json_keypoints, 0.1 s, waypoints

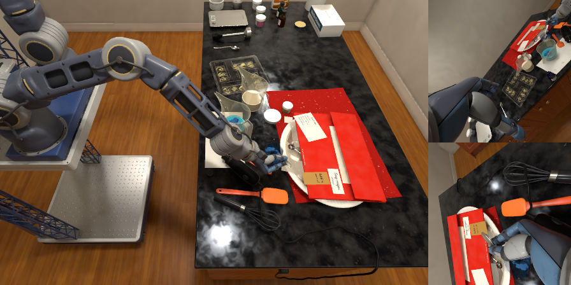R 977 -219 114, 95 28 -12, 0 -41 -91, 0, tips 13 33 104, 20 43 106, 6 44 104, -8 37 47. L 591 276 386, 0 0 -100, -100 0 0, 81, tips 13 10 103, 18 -89 104, 3 -89 105, -11 -90 102. Camera 757 -575 760, 0 55 -84, 100 -1 0
{"right": {"points": [862.6, -252.0, 128.6, 977.0, -214.8, 122.9, 977.0, -223.0, 104.6], "thumb": [12.8, 33.2, 104.5], "index": [20.0, 42.9, 105.8], "middle": [5.9, 44.2, 103.9], "ring": [-8.5, 36.6, 46.7]}, "left": {"points": [591.5, 276.4, 505.9, 541.0, 276.4, 386.0, 641.6, 276.4, 385.8], "thumb": [12.6, 10.3, 103.3], "index": [17.7, -89.0, 104.3], "middle": [3.4, -89.5, 105.3], "ring": [-10.6, -90.1, 102.1]}}

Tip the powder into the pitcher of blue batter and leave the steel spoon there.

{"right": {"points": [866.2, -266.8, 122.8, 980.1, -227.9, 120.3, 979.4, -232.5, 100.4], "thumb": [15.7, 45.0, 100.4], "index": [19.1, 41.7, 104.4], "middle": [4.5, 37.6, 100.4], "ring": [-8.5, 36.7, 46.7]}, "left": {"points": [591.5, 276.3, 505.9, 541.0, 276.3, 386.0, 641.6, 276.3, 385.9]}}
